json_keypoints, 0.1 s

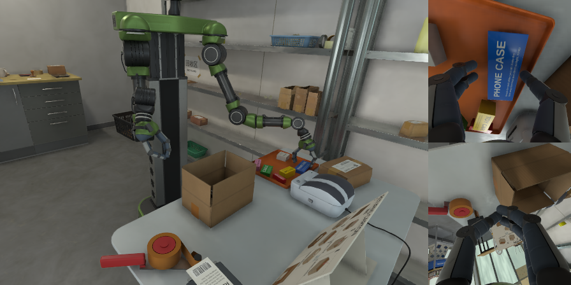R 509 -272 258, 45 38 -81, -20 92 33, 0, tips 0 -4 144, 12 3 146, -12 6 146. L 556 554 39, 0 0 -100, 95 31 0, 73, tips 0 45 146, 12 -46 147, -12 -46 147. Base. Camera 1298 -578 666, -76 52 -39, 55 84 4
{"right": {"points": [454.9, -317.7, 354.6, 511.1, -281.2, 254.6, 507.1, -262.7, 261.1], "thumb": [0.0, -4.5, 144.1], "index": [11.5, 3.4, 146.3], "middle": [-11.5, 5.8, 145.9]}, "left": {"points": [556.6, 554.1, 159.1, 600.8, 568.3, 39.0, 512.0, 539.7, 39.2], "thumb": [0.0, 44.6, 145.6], "index": [11.5, -45.8, 146.5], "middle": [-11.5, -45.6, 146.5]}, "base": [0.0, 0.0, 0.000]}

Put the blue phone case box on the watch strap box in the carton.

{"right": {"points": [455.0, -317.7, 354.2, 511.2, -281.2, 254.2, 507.2, -262.7, 260.7], "thumb": [0.0, -3.3, 144.1], "index": [11.5, 2.2, 145.5]}, "left": {"points": [558.3, 562.3, 152.9, 603.4, 577.1, 32.9, 513.1, 547.8, 33.0], "thumb": [0.0, 45.9, 145.6], "index": [11.5, -45.9, 146.9], "middle": [-11.5, -45.8, 147.1]}}
